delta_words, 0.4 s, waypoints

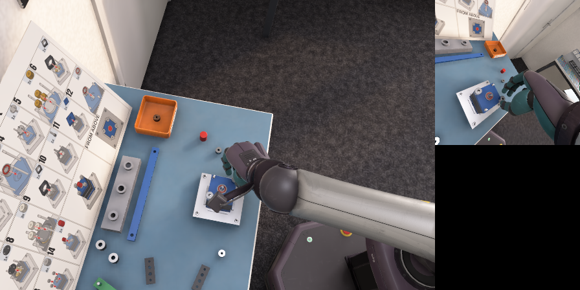R 84 802 300, 1 100 -1, -37 1 93, 16, tips 15 31 125, 24 62 125, 6 62 125, -10 40 65, -21 39 59. Base. Camera 925, 5 91 42, 100 -6 0

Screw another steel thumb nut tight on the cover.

R down 1 near 1 ccw 38 close 1t500500500i500500500r500500501l500500500 B500500500
